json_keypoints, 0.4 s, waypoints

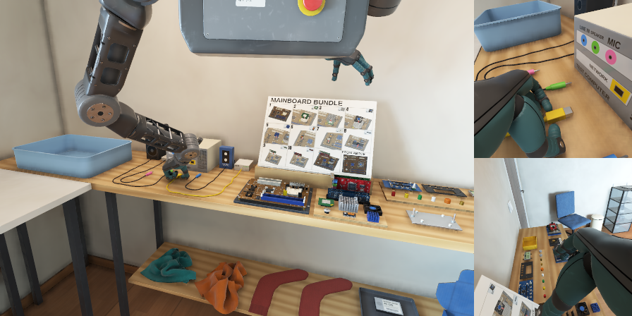R 322 -336 1234, 39 -46 -80, -72 -69 5, 96, tips 15 -12 123, 21 106 124, 4 106 125, -13 107 122. L 492 260 817, 39 -17 -91, -39 -92 1, 12, tips 17 -28 106, 17 -66 108, 6 -43 75, -10 -40 66. Camera -634 97 1257, 95 -6 -30, -6 -100 2
{"right": {"points": [275.0, -281.2, 1329.9, 363.4, -295.9, 1231.2, 280.0, -376.3, 1236.7], "thumb": [14.9, -12.0, 123.1], "index": [21.1, 105.6, 124.2], "middle": [3.9, 106.3, 125.3], "ring": [-12.6, 106.7, 121.6]}, "left": {"points": [445.6, 281.0, 925.5, 485.8, 245.5, 816.9, 498.4, 275.1, 816.7], "thumb": [16.9, -27.6, 106.3], "index": [17.5, -66.1, 107.8], "middle": [6.1, -43.3, 74.6], "ring": [-10.0, -40.2, 65.7]}}

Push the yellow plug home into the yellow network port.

{"right": {"points": [275.2, -281.0, 1329.9, 363.5, -295.8, 1231.2, 280.1, -376.1, 1236.7]}, "left": {"points": [446.9, 281.0, 926.1, 487.6, 250.0, 816.9, 496.6, 271.1, 816.7], "thumb": [17.9, -32.6, 106.3], "index": [18.3, -57.5, 108.0], "middle": [6.1, -43.3, 74.8], "ring": [-10.0, -40.2, 65.8]}}
